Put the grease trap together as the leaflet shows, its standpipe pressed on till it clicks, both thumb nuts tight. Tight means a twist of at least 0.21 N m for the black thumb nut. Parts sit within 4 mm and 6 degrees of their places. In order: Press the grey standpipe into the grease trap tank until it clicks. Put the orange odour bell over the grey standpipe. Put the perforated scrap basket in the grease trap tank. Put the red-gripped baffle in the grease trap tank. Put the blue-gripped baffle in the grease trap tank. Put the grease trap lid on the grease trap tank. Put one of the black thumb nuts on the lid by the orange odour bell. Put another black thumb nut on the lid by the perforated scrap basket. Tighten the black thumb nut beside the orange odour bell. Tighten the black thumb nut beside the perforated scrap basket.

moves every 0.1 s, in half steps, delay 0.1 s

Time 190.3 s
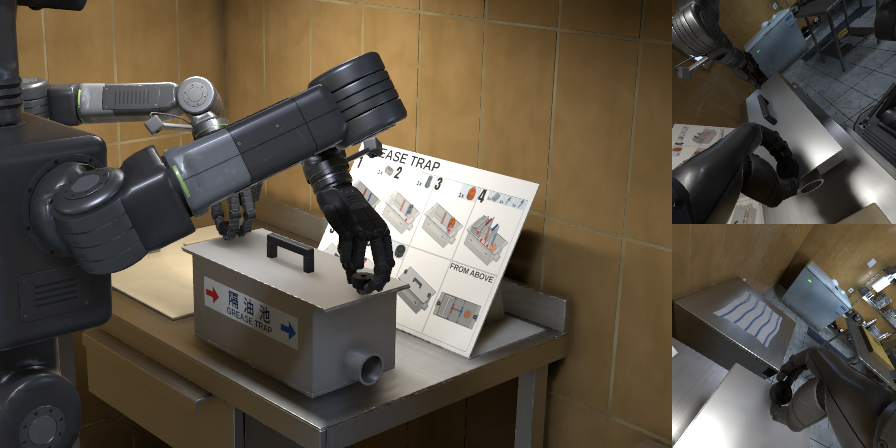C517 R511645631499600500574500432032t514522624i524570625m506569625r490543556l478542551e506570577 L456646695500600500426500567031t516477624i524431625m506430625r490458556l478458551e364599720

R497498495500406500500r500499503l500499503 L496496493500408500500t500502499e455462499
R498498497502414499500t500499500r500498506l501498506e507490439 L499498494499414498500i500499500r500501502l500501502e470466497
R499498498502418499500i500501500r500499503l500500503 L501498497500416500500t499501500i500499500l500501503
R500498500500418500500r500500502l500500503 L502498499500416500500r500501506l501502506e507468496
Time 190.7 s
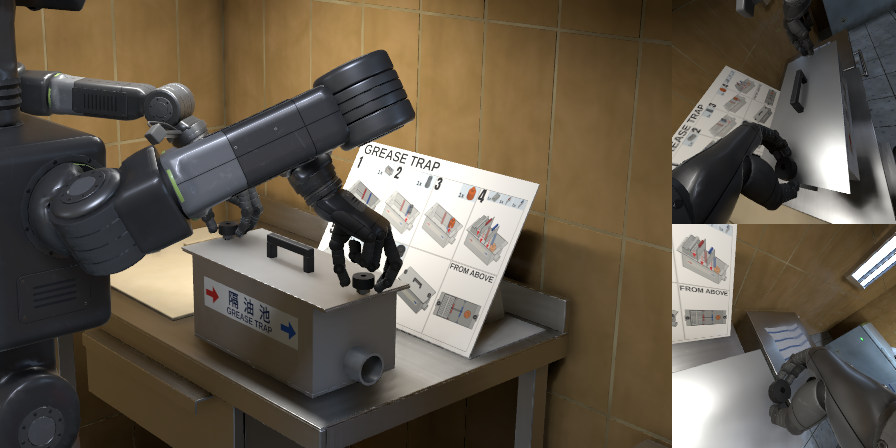C517 R510645631500600500598500481037t514520624i524572625m506572625r490541561l478540555e507568567 L456646695500600500402500519034t516478624i524429625m506428625r490459557l478459552e357594720

R501500497500416500500r500500502l500500502 L501498497500414500500m500499500r500501504l500501504
R500498496501410502500e507518404 L499498498502408499500i499499500
R498496497501402502500r500500502 L499498498502400499500r500500502l500500502
R498496497502400499500r500500502l500500501e497528403 L501496497502400499500
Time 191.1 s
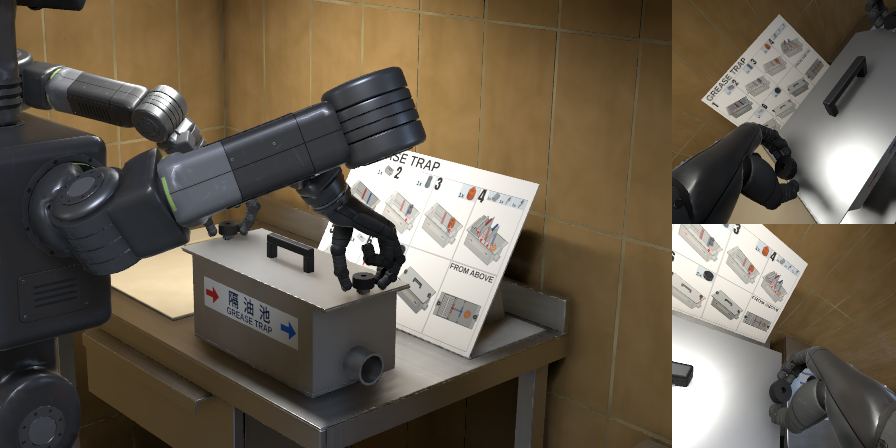C517 R510645631500600499591501541037t514521624i524572625m506572625r490541563l478540558e509570551 L456646695500600500409500459036t515479624i524428625m506428625r490460562l478460556e361589719

R501498497502404499500 L501496497500402500500r500500502e588484486
R499498498501408502500 L499498498501406502500r500500502l500500501
R499498498501416502500r500499501 L498498501501414502500l500500501e585488478
R500498500501424502500l501499501 L497500499501422502500r500500502
